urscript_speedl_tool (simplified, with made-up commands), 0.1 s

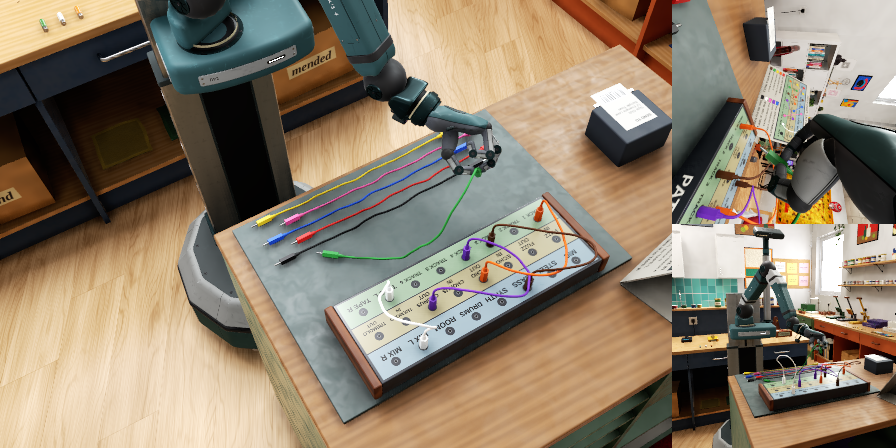R 182 969 784, 24 59 -77, 97 -18 16, 1, tips 19 34 107, 18 55 109, 7 45 63. Base. Camera 1147, -6 81 58, 100 7 0

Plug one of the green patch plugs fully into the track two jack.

speedl(in_tool([0.013, 0.151, 0.233, -0.02, -0.06, -0.07]), a=5)
rq_move(255)
set_thumb([0.000, 0.000, 0.000])
set_index([0.000, 0.000, 0.000])
set_middle([0.000, 0.000, 0.000])
set_base([0.000, 0.000, 0.00])
